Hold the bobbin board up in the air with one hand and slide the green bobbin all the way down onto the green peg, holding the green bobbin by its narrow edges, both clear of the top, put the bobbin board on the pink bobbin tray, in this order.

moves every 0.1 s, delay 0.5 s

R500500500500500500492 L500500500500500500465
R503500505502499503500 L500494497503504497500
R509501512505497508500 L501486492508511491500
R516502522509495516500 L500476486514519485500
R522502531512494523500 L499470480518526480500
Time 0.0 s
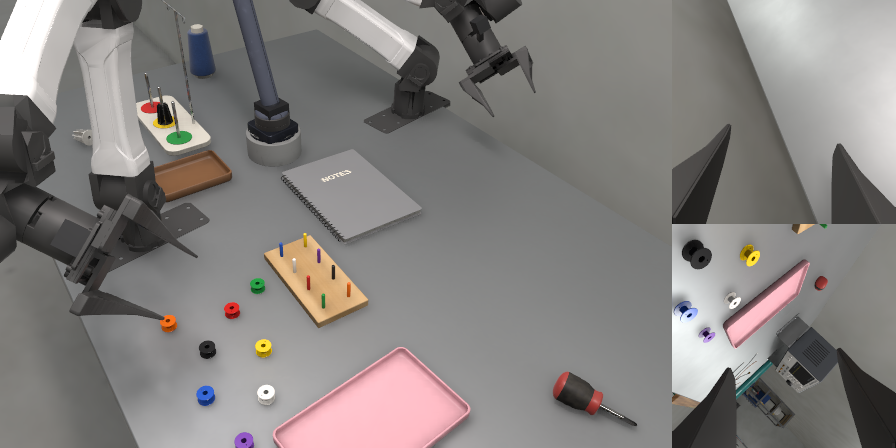C539 R459625372586548482547442567074 L581625487546558433418557494071

R523502536512495529500 L496471475520530477500
R522503539509497532500 L493476471520533476500
R520504538504500533500 L489481468520534476500
R517505536498502532500 L486486466519534476500
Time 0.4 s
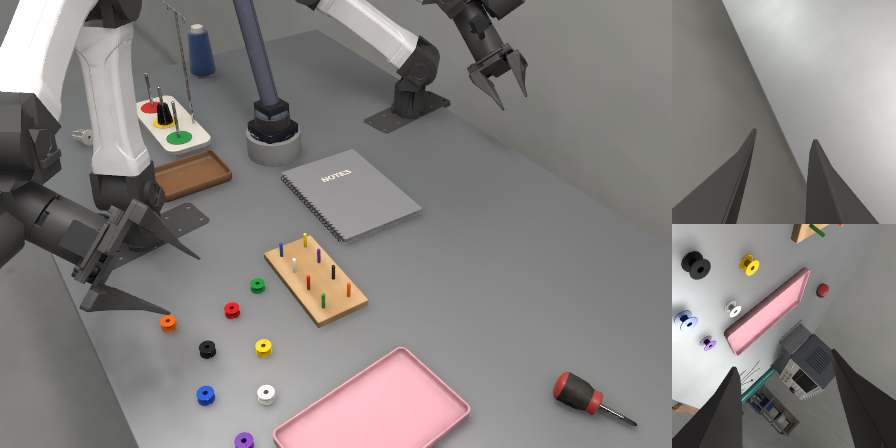C539 R462626376582556488549442565067 L581622484543559432423564507040

R514507533492504529500 L483490464518534475500
R513510530486506524500 L481492462516534474500
R514512528481507519500 L478496460515535474500
R514515526477508513500 L474500459514535473500
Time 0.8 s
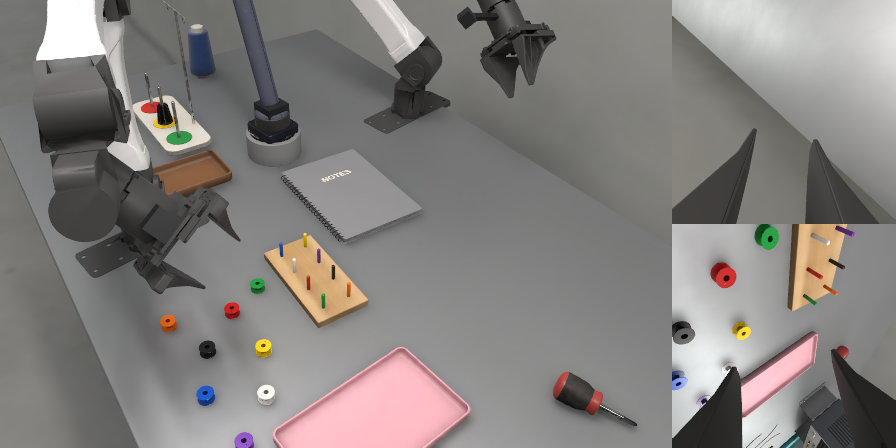C539 R471628390554584501567457560067 L579612474535564431458576549040

R516515524475508507500 L469503458512535473500
R519514522473507500500 L464506458511535472500
R523512522472506492500 L459509458509535472500
R525511524472506485500 L454512459508536471500
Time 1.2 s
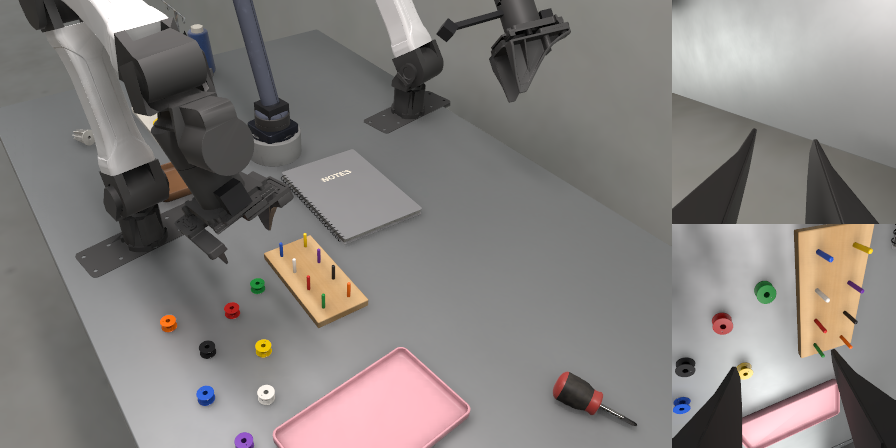C539 R475631399530595488578483560067 L573610463528567431499572569040

R523508524476504480500 L454512463506533473500
R519505522481502480500 L458511468504528476500
R513502516488501484500 L469506477501520483500
R507501509 L482502485
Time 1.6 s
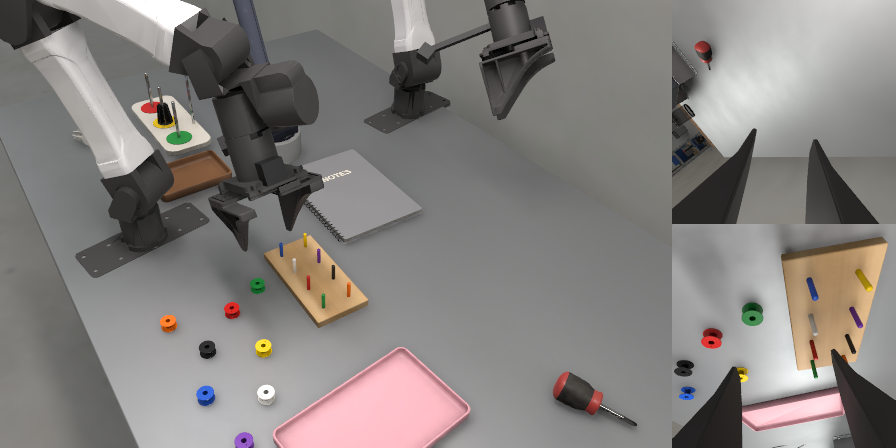C539 R483637408525586455583505555067 L559614448520569430553552567040

hold
hold
R500502498
R502506491498501500500
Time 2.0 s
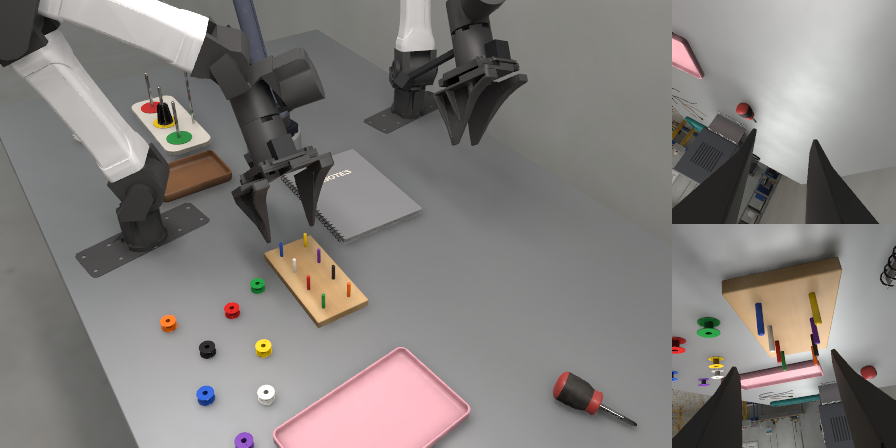C539 R489638414538569438585500552067 L547618440516568428580533550040

R505511484498500502500
R508518479498501502500
R509524479498500502500
R506525485
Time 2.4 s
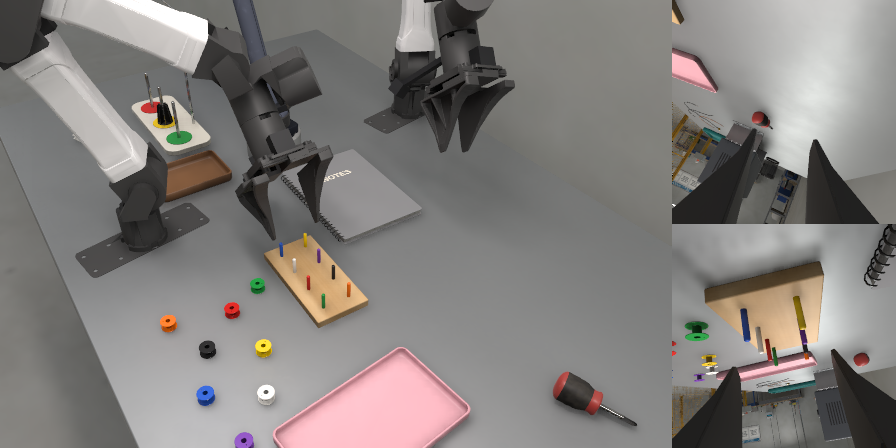C539 R490639415540567437585499552067 L545618439515567428583532547040

R502523491
R501518496500500501500
R501515498
hold
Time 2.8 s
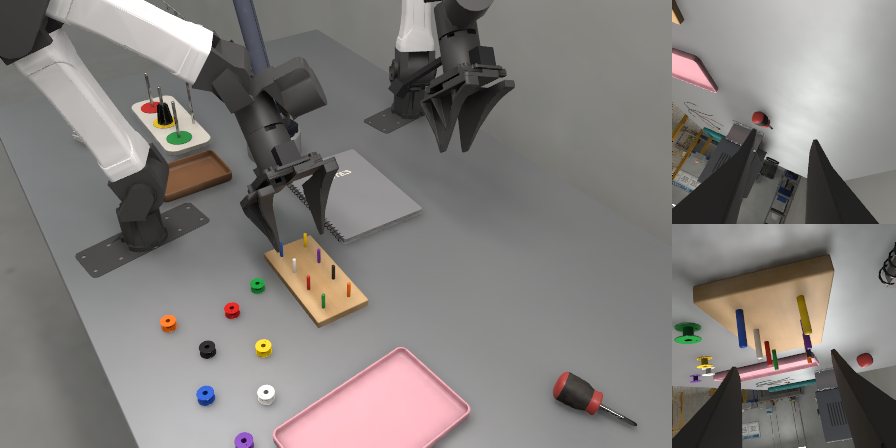C539 R492644408538566435586501551067 L545618439515567428583532547040

R499507499
hold
hold
R495507500500500503460
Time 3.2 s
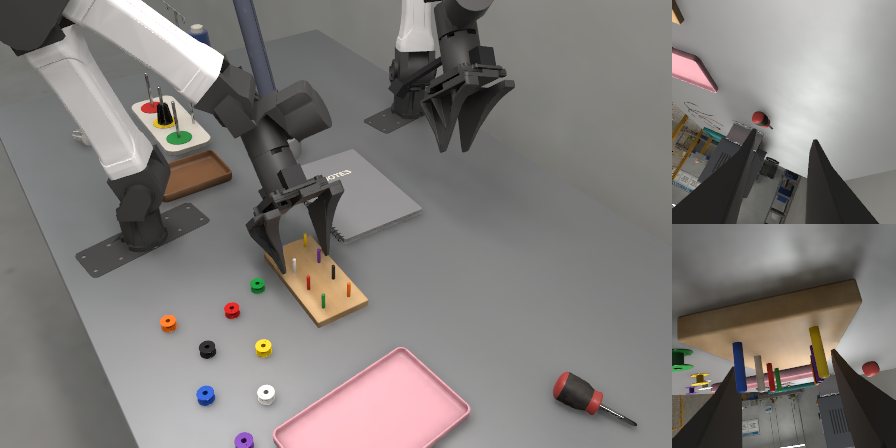C539 R493648407538565435586501551067 L545618439515567428583532547040

R495507500500500503460
R495507500501499503460
R495507501501499503460
R496505501501499502490
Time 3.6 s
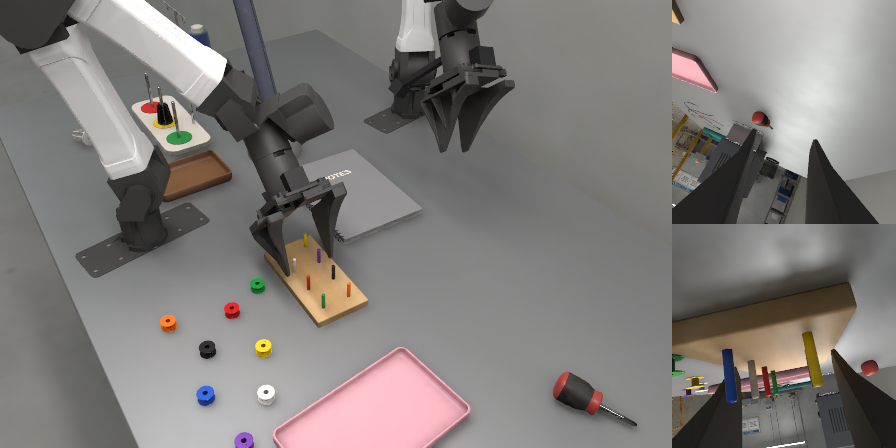C539 R494648407539565434586500551067 L545618439515567428583532547040

R502495502502498499490
R507482502503497497490
R511468500502493496500
R516456495501488495500
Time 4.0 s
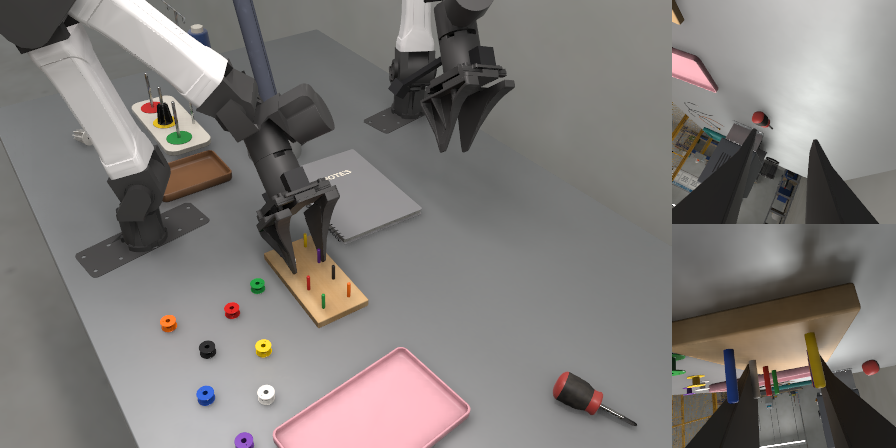C539 R494648406539564434586501551044 L545618439515567428583532547040

R524453489499480494500
R529458484498474493500 L498497495500502498500
R530470481497469495500 L485499493500508496500
R530480479497468496500 L469502490500515493500
R530483478497467496500 L451507484500522490500
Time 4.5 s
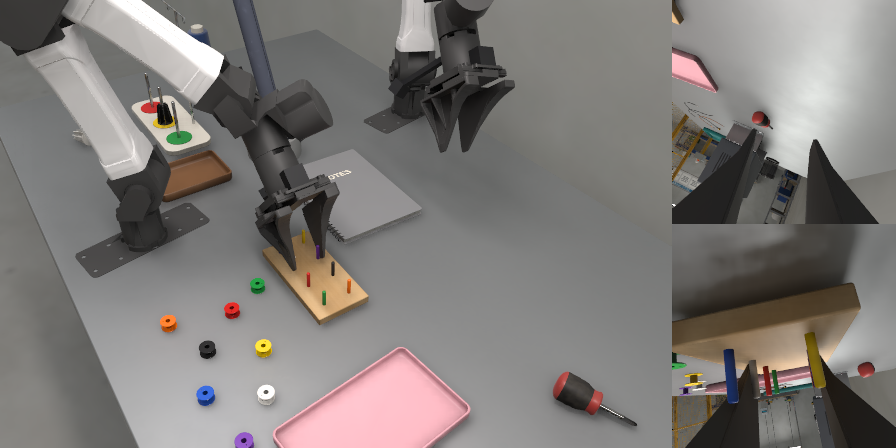C539 R495643406543566438582500557044 L545618439515567428583532547040

R530483478497467496500 L440513477500525488500
R528483479498467496500 L435518470501525488500
R526485480498467496500 L435520465500523489500
R526485479498467496500 L436521460500521491500
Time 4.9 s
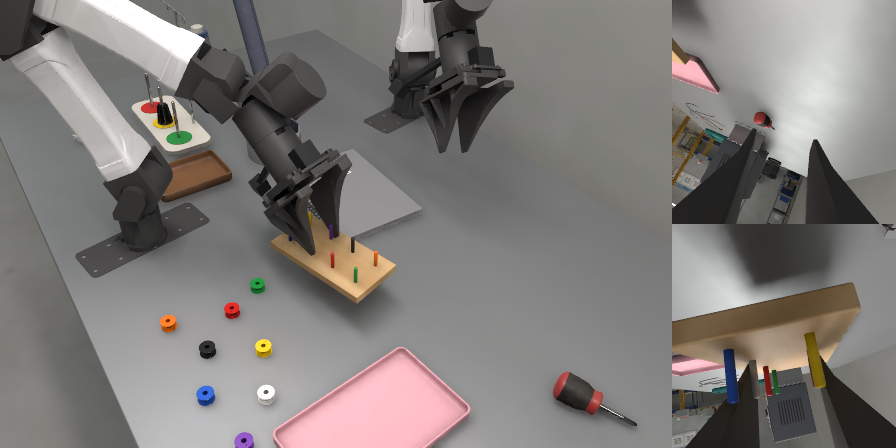C539 R502635401561566456559499581044 L541619438512568427587528541040

R526485479498467497500 L436523457499519492500
R525485480499467497500 L436525457499518492500
R524486481499468496500 L436527461500516492500
R521488483499471496500 L435527464500515492500
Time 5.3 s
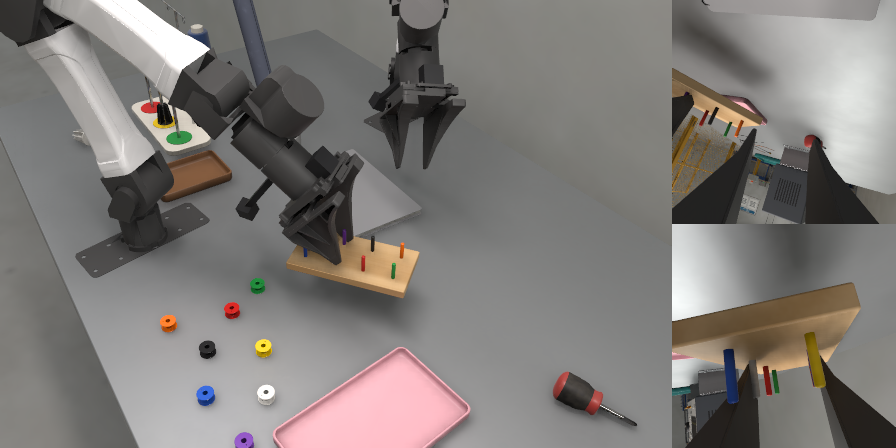C539 R508634396572566479528499596044 L523624431501568427597518518040

R518490486499476496500 L435526467500514493500
R513491491499484497500 L441525473500513494500
L452522480501510495500
L470517489501506496500
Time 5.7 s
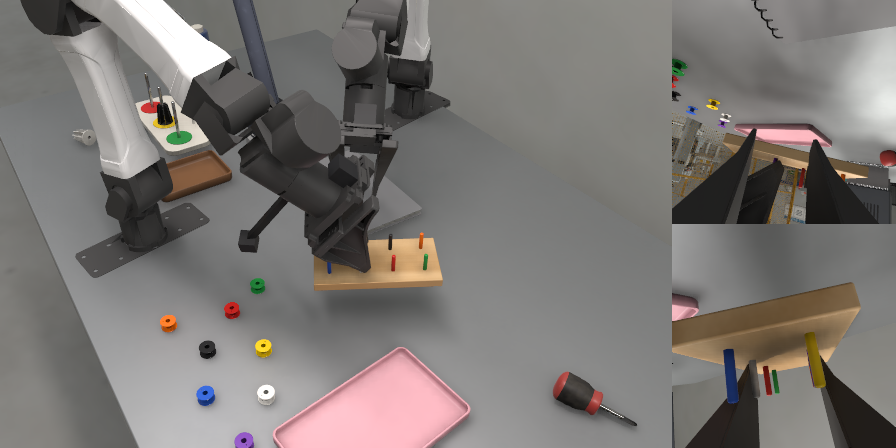C539 R515631391575565508490499600044 L502632418491568427600509496040

hold
R505495497
hold
L497505499
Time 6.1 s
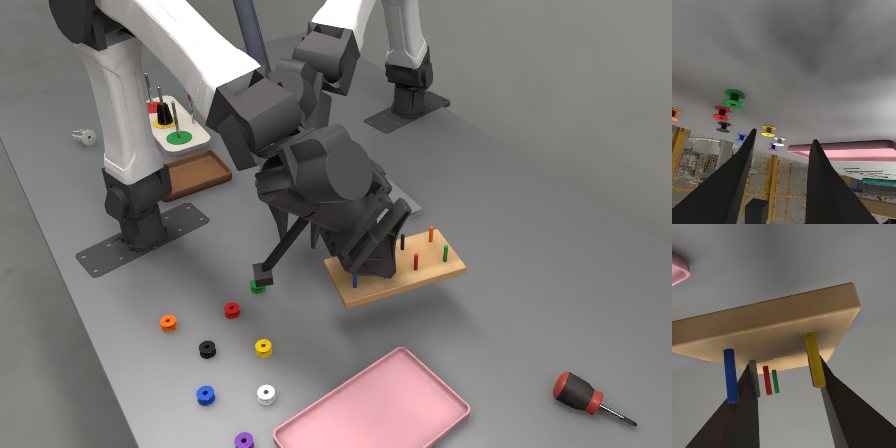C539 R519629387572565527465500594044 L480640407484568429598501479040

L493505494499501502500
L488505489497501505500
L486507484496500507500
L488510481496500507500
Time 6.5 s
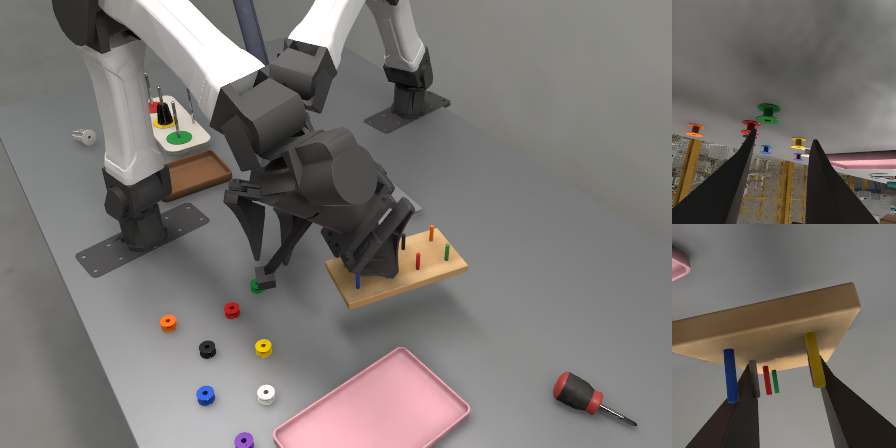C539 R519629387571565527465500594044 L476642406483568429597500477040

L492512483
L496513486499499503500
L500511489
L500509491
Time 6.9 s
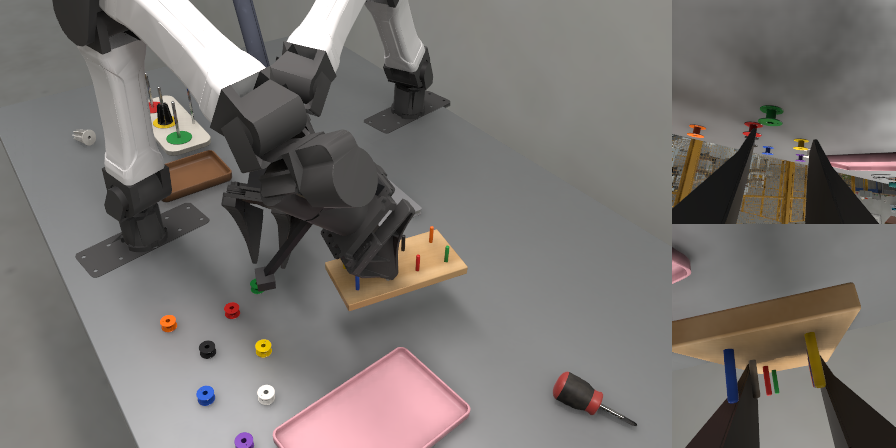C539 R519630387571565527465499594044 L474643403481566428597503477040

L500506493
hold
hold
hold
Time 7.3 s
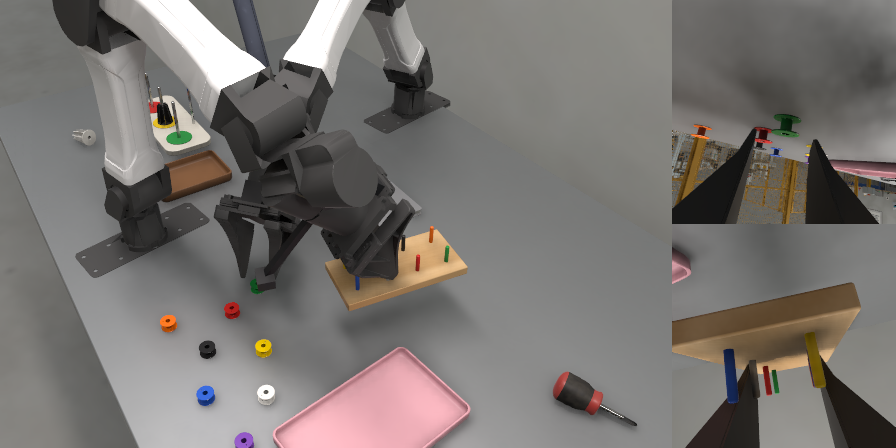C539 R519630387571565527465500594044 L472647400479564427597506477040

L501502495499499501460
hold
hold
hold
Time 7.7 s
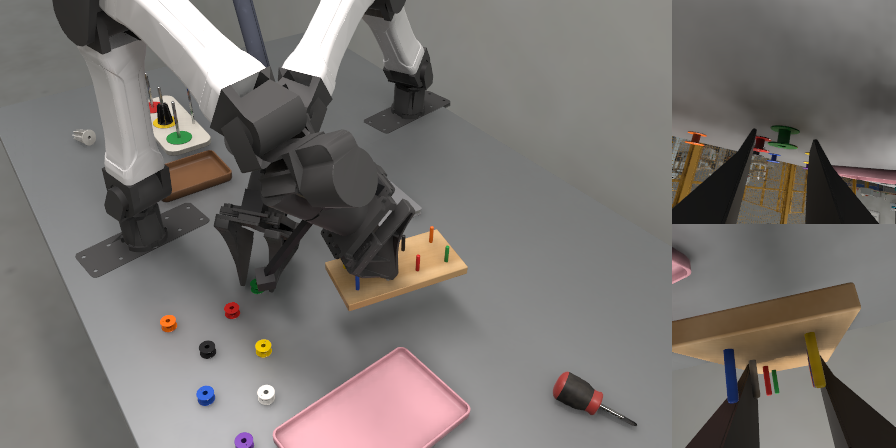C539 R519630387571565527465500594044 L472648399479564427597506477040

L503499500
L505492505501499500500
L507481511
L508467517
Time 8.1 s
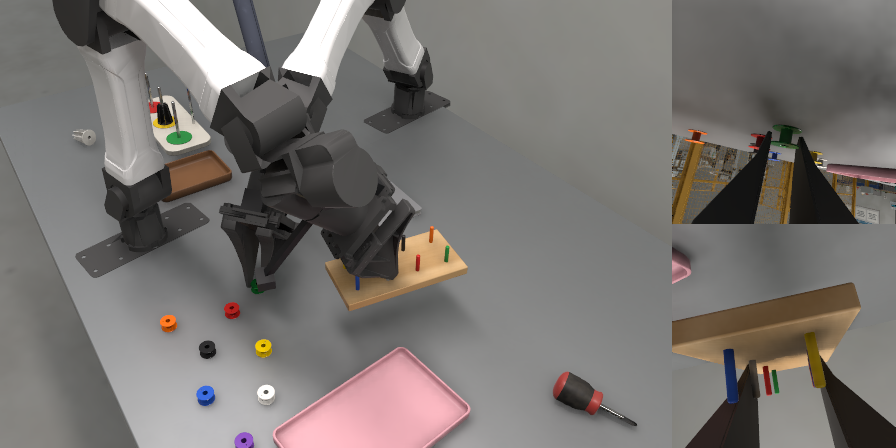C539 R519630387571565527465500594044 L472647399478564426597507477019

L514453519499498500500
L525442517498496500500
L536442517498495500500
L549449515498494500500
L561462512499493499500
R505493498 L569473509499491498500
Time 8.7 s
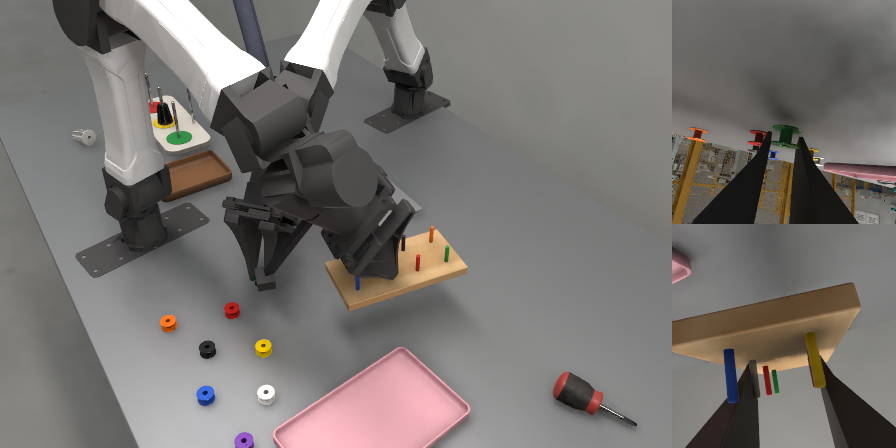C539 R519630387571565527465500594044 L474643402479565427597506478019

L573478506499490498500
L572479504499490499500
L571476500498490499500
L570473495496490499500
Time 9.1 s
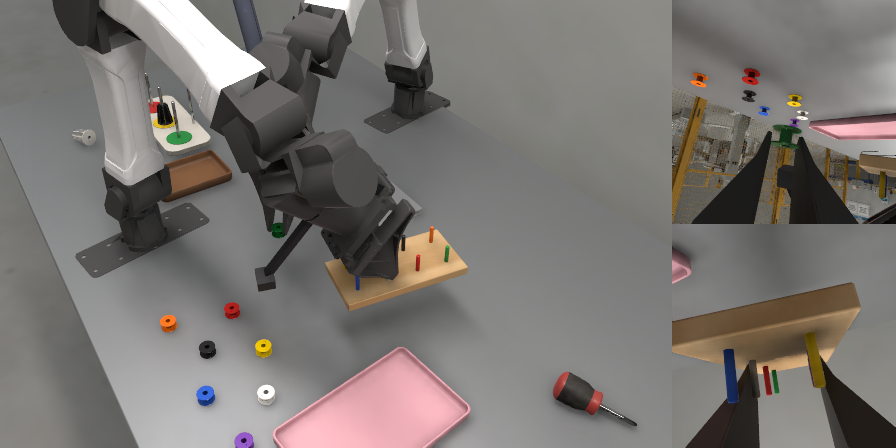C539 R519630387571565527465500594044 L488623407484563424598506484019

L565479483497490499500
L555491466499491499500
L540499452499492499500
L527506447500493500500
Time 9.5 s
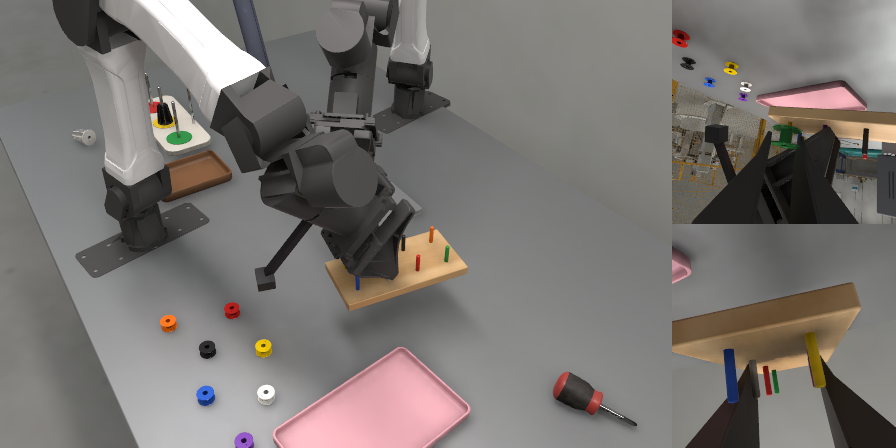C539 R519630387571565527465500594044 L512616406494562421600504496019

L517510459501494500500
hold
L506508491
hold
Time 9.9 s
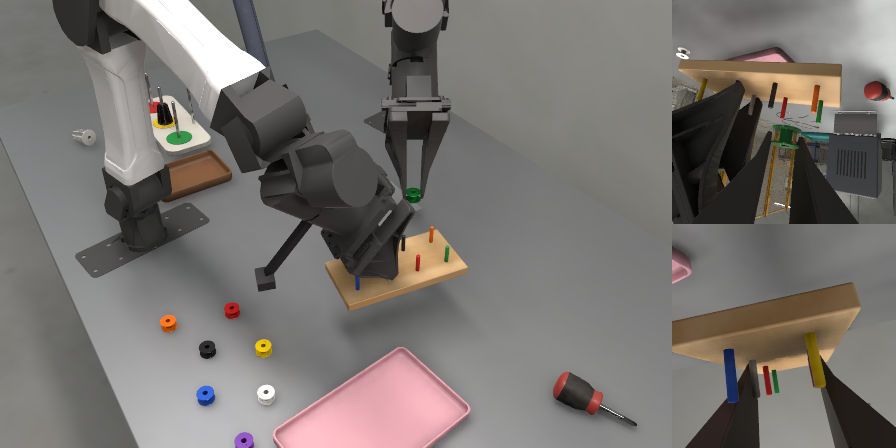C539 R519630387571565527465500594044 L529611399503559420600503506019

L504504498
hold
hold
L504508500502499500500
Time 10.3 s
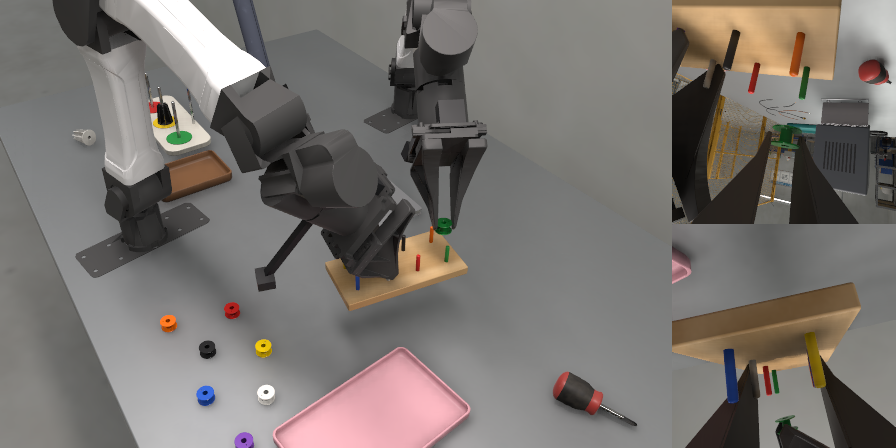C539 R519630387571565527465500594044 L534612387507558419599503511019

L504512501503500500500
L506517501505501500500
L506520502
L506518503505500500500
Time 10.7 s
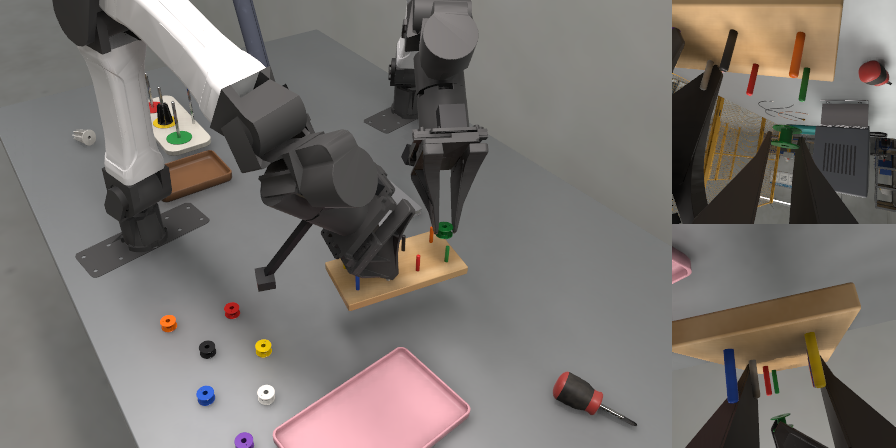C539 R519629387571565527465500594044 L534613386507559419599503511019

hold
hold
L502513502
hold
L502513503504501499500
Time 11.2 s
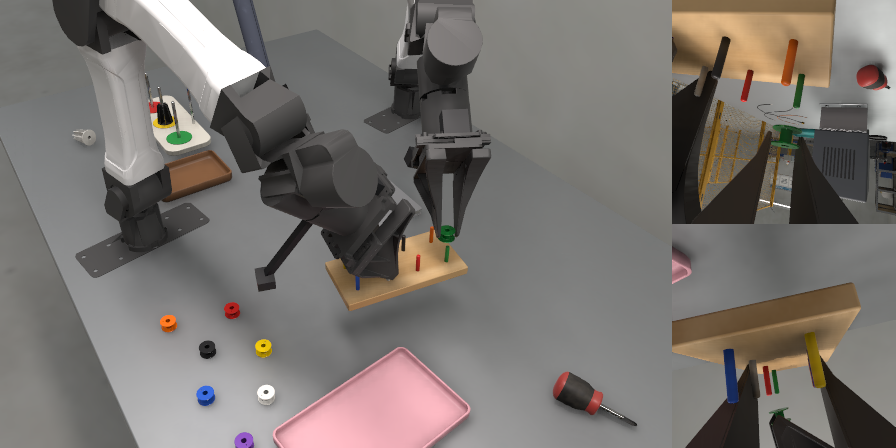C539 R519629387571565527465500594044 L535615386506560420599503510019

hold
L502511502
L501509500502501499500
hold
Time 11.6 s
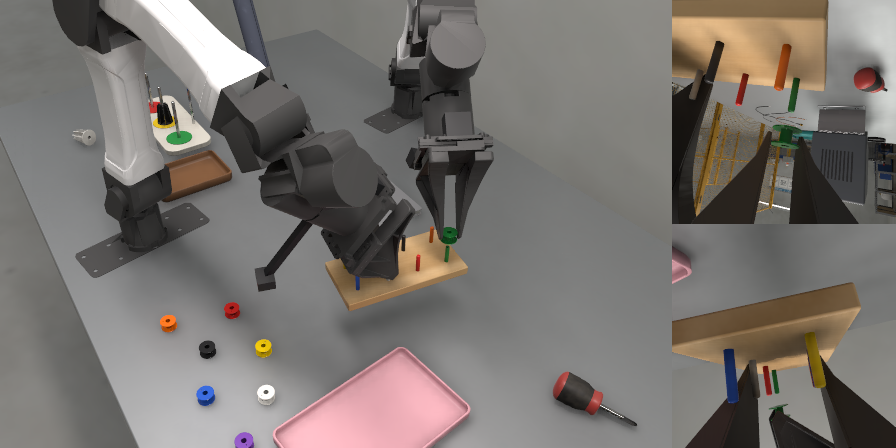C539 R519629387571565527465500594044 L535615387506561421599503510019

hold
L501505502
L500503503
L500502503501501499500
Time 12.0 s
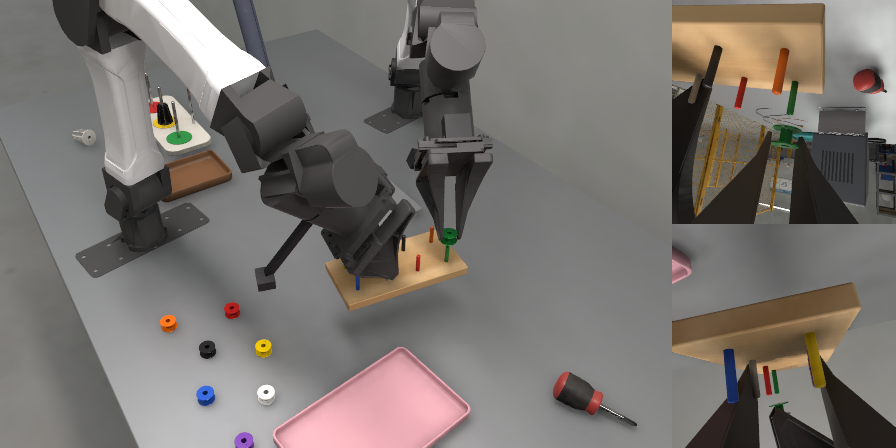C539 R519629387571565527465500594044 L535616387506561421600502510019

L501501502
L502500501500500500500
L500500501500500500500
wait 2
L501506500501500500500
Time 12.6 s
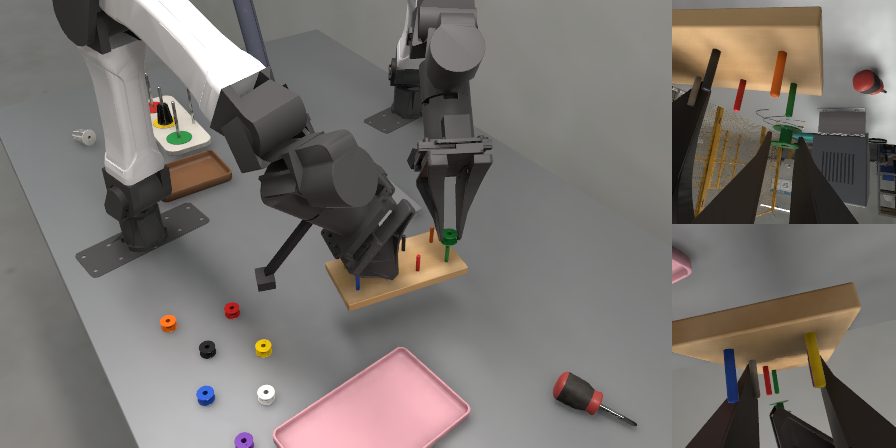C539 R519629387571565527465500594044 L535616387506561421600501509019

L499512499503500500500
L498516499
L500518499504500500500
L501518499504500500500
L499519500504500500500
L499518500504500500500
L501517500504500500500
L499517500
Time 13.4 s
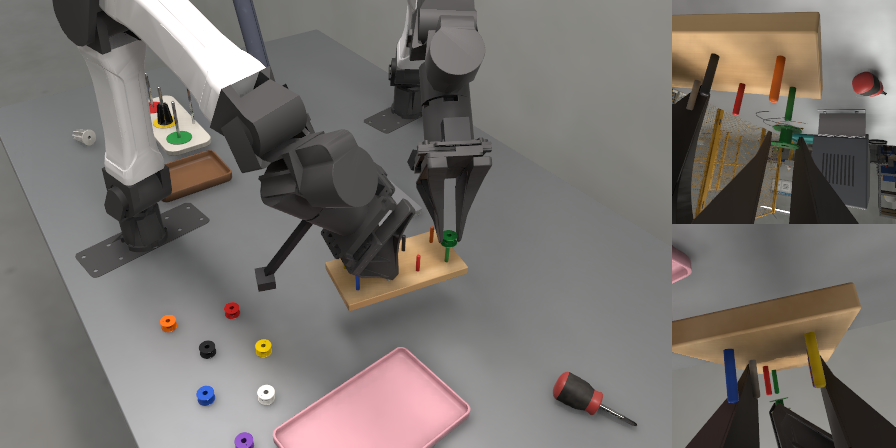C539 R519629387571565527465500594044 L535618387506562422600501509019

L499517500504500500500
L500514500
hold
hold
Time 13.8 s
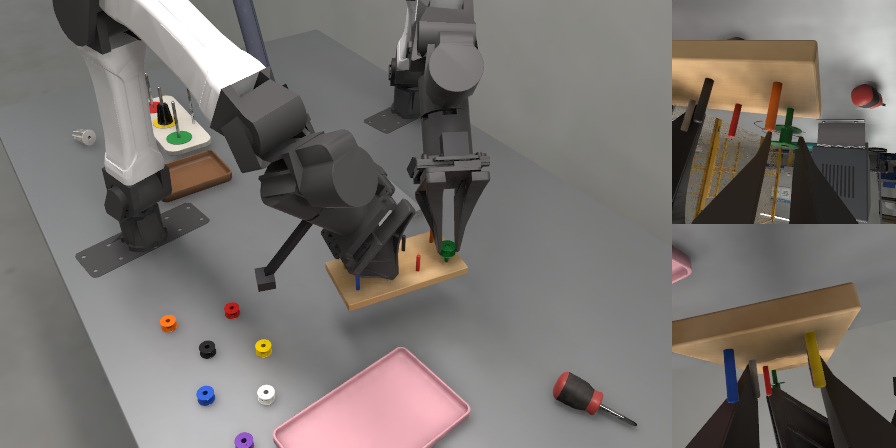C539 R519629387571565527465500594044 L535622387506565424600501509019

hold
L500507500502500500512
hold
L499507500
